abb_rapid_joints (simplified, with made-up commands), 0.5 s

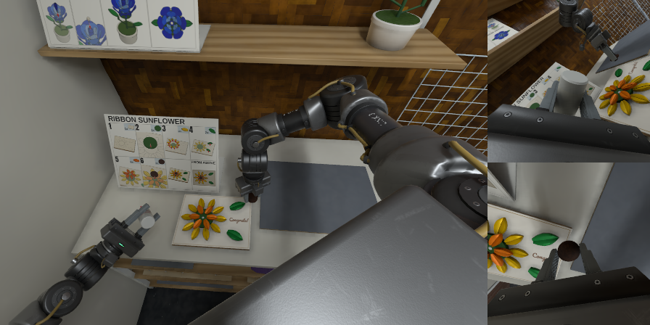R joints 72 36 -107 100 -65 -19 -25, 452 -260 77, 0 0 -100, -5 -100 0, 40. L joints 28 34 -68 81 2 39 -20, 507 64 171, 32 -94 14, -44 -28 -86, 36. Torso joints 865. Base. Head -29 51. Camera 117 -37 775, 54 -31 -78, -49 -87 0
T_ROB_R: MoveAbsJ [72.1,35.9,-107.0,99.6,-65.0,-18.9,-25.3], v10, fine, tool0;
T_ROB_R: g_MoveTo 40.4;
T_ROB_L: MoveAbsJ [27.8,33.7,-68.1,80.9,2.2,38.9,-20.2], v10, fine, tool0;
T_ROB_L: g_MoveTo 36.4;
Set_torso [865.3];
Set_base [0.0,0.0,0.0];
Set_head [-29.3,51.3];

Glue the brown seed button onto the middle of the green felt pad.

T_ROB_R: MoveAbsJ [70.9,16.6,-104.4,87.6,-69.3,-17.6,-16.9], v300, fine, tool0;
T_ROB_R: g_MoveTo 31.5;
T_ROB_L: MoveAbsJ [33.8,34.9,-81.8,80.5,16.7,38.1,-75.2], v150, fine, tool0;
T_ROB_L: g_MoveTo 27.0;
Set_base [0.0,-0.1,0.0];
Set_head [-29.2,51.3];
